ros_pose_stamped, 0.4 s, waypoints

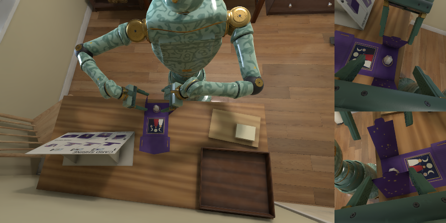R 400 -232 121, 4 68 -73, 100 -7 0, 77. L 411 -128 153, -4 -71 -70, -100 3 2, 104. Base. Camera 758 -12 996, -32 -11 -94, 0 99 -12
right_pose: {position: {x: 0.4002, y: -0.2320, z: 0.1213}, orientation: {x: -0.680, y: -0.634, z: -0.268, w: 0.252}}
right_gripper: {position: 0.0772}
left_pose: {position: {x: 0.4113, y: -0.1282, z: 0.1526}, orientation: {x: 0.645, y: -0.659, z: 0.263, w: 0.284}}
left_gripper: {position: 0.1035}
base: {forward: 0.0000, left: 0.0000, turn_left: 0.000}

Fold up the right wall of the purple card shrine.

right_pose: {position: {x: 0.4011, y: -0.2066, z: 0.1036}, orientation: {x: -0.670, y: -0.625, z: -0.293, w: 0.273}}
right_gripper: {position: 0.0713}
left_pose: {position: {x: 0.4718, y: -0.0697, z: 0.1607}, orientation: {x: 0.744, y: -0.535, z: 0.213, w: 0.340}}
